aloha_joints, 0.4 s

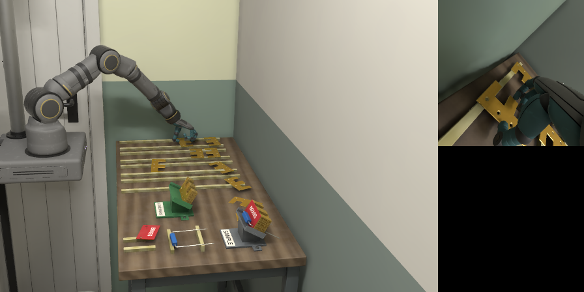R joints -29 54 5 81 120 -22 -102, 563 280 858, -1 1 -100, 100 8 -1, 29, tips 13 11 91, 13 68 91, 5 36 62. Torso joints 591. Base. Camera 321 -1751 1626, 17 92 -36, 98 -17 3
[-0.508, 0.936, 0.089, 1.410, 2.099, -0.389, -1.773, 0.35, 0.013, 0.011, 0.091, 0.013, 0.068, 0.091, 0.005, 0.036, 0.062, 0.591, 0.000, 0.000, 0.000]

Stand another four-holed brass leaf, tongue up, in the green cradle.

[-0.499, 0.920, 0.102, 1.417, 2.106, -0.399, -1.788, 0.17, 0.013, 0.017, 0.090, 0.014, 0.060, 0.090, 0.005, 0.036, 0.057, 0.591, 0.000, 0.000, 0.000]
